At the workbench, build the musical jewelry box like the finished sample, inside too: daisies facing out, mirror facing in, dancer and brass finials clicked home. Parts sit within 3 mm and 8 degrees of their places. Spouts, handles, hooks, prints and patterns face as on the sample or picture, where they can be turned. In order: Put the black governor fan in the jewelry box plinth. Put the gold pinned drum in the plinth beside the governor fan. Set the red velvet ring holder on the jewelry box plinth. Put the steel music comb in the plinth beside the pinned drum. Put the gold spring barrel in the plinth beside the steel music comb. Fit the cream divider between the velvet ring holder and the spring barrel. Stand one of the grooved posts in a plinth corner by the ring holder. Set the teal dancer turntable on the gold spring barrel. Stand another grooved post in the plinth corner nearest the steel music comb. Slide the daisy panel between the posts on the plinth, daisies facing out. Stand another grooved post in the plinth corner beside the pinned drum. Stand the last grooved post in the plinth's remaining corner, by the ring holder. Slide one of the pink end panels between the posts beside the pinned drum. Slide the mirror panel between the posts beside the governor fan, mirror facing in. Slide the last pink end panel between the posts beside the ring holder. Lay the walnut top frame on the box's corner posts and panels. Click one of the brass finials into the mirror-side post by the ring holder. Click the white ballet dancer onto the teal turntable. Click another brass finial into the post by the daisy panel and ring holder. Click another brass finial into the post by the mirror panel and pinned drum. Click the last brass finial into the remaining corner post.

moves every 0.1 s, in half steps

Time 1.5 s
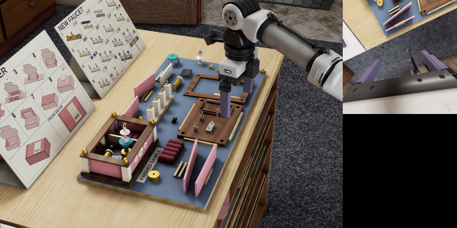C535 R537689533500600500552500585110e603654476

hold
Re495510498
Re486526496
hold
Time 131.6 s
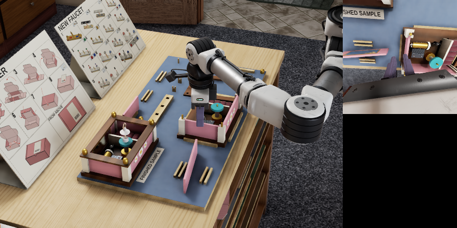C535 R518740585500600500507500600019e572687512

R489504457500426500500e524496488
R489502457500426500500e524490488
R489502457500426500500
R489500457500426500500
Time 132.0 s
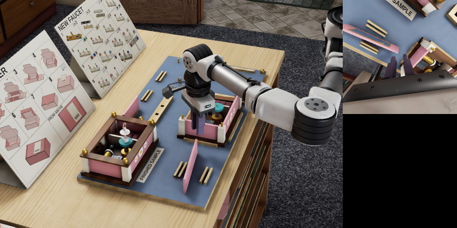C535 R515741575500600500452500588019e577686509

R489500457500426500500
R489502457500426500500e521498491
R489502457500426500500e517496493
R490504461500430500500e517494493
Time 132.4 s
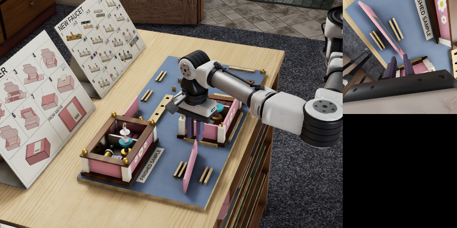C535 R513741567500600500415500552019e581686507

R491514467500442500500
R492520475500458500500
R496516488500476500500
R499514496
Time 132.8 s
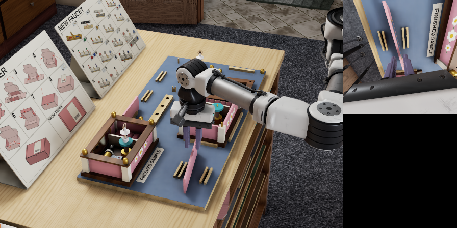C535 R512743562500600500403500525019e584687507

hold
hold
hold
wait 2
R500506500
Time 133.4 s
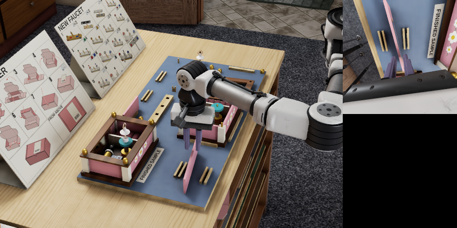C535 R512745562500600500403500523019e584688507

R500512500
R500522500
R500528500
R500530500
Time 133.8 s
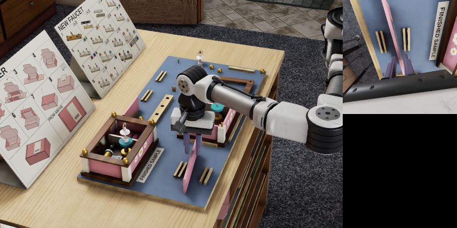C535 R512749562500600500403500523019e584690507

R500526500
R500518500
R500510500
R500504500
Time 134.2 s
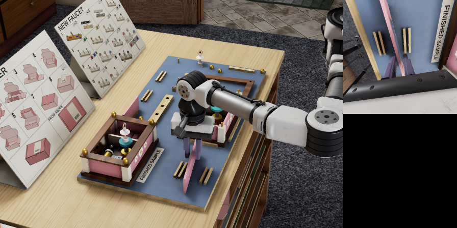C535 R512753562500600500403500523019e584692507

hold
R500500500500500500481
hold
hold
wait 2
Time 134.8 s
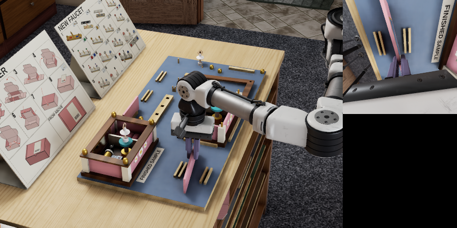C535 R512753562500600500403500523008e584692507

hold
hold
hold
R500490500
R500476500e498478500
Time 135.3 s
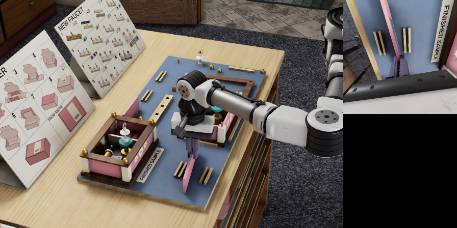C535 R512752562500600500403500523004e584692507

R500450500
R500428500500502500500
R501408508500516500500
R501404516500536500500
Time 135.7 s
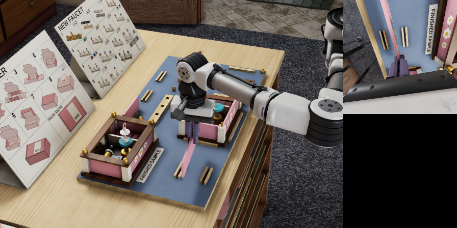C535 R512739562500600500403500526004e584685507

R499424529500556500500e478464512
R497452535500570500500e476474512
R498478539500576500500
R498492541500578500500
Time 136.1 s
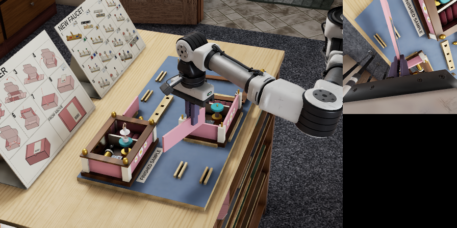C535 R512728569500600500429500570004e579680509

R498498541500578500500
R498500539500578500500e474508512
R498502539500578500500e472506515
R498502539500578500500e470504517
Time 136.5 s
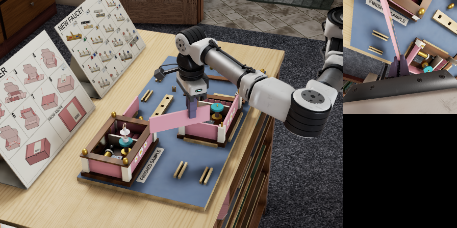C535 R511728577500600500475500597004e573682512

R498502541500578500500e470506517
R500502538500578500500e472506517
R500500538500578500500e472508517
R498500539500578500500e472510517
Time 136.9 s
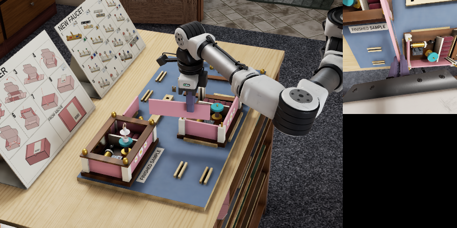C535 R511728584501600500522500598004e568683515

R498500541500578500500e471510519
R498502539500578500500e473508519
R498502539500580500500e471508521
R498500539500580500500e473502521
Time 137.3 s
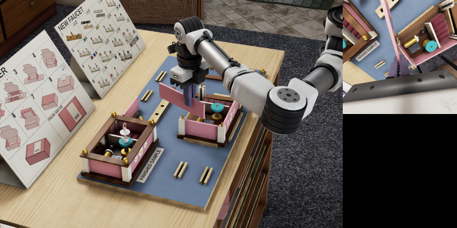C535 R511728593501600500574500567004e562685519

R498500541500578500500e473506521
R500502540502578500500e477488520
R498500541502578500500e479472520
R500500536500578502500e481474519
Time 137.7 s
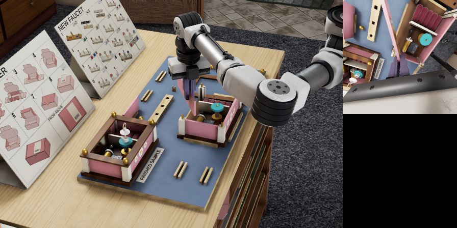C535 R511728601501600500598499519004e557682523

R500502538500578502500e476498524
R498506539500576500500e475510522
R497520533500564500500e476516524
R500532522500546500500e486520512
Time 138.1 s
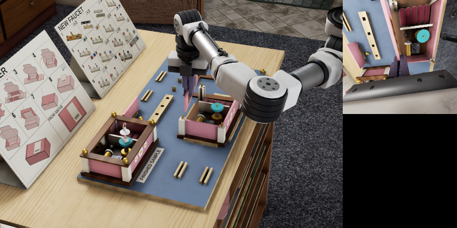C535 R510731608500600499596499472004e552683528

R500530512502526500500e493518507
R501522504
R500512500500502500500
hold
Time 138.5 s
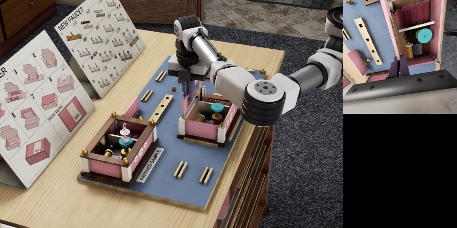C535 R510735609501600500593499464004e551686528

hold
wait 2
R500502500
R500506500
R500512500
